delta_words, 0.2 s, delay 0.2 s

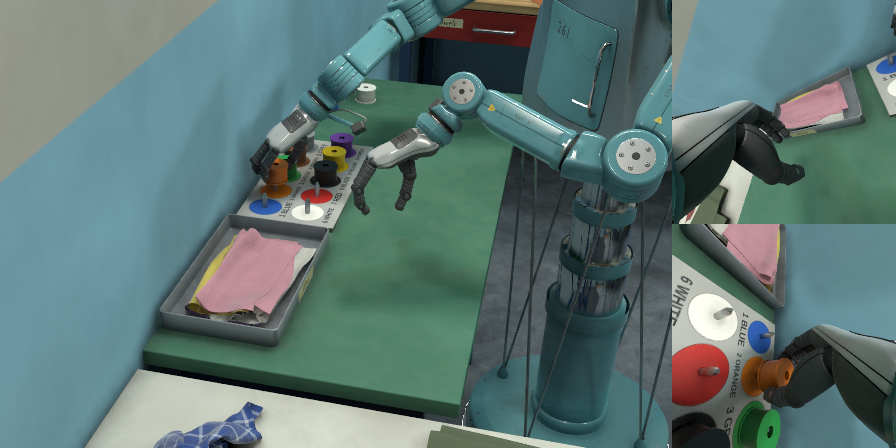R -100 859 1721, -26 91 31, -77 0 -64, 42, tips 15 16 124, 21 74 126, 4 72 125. L 92 770 1425, -12 99 -5, 93 13 33, 50, tips 15 -15 124, 21 -79 125, 4 -79 125. Base. Camera 917, 1 49 87, 100 -2 0

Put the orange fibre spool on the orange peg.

R down 11 tipaway 0 close 15t501511499i499493499m500496500 L right 0 open 1t500500500m500500500
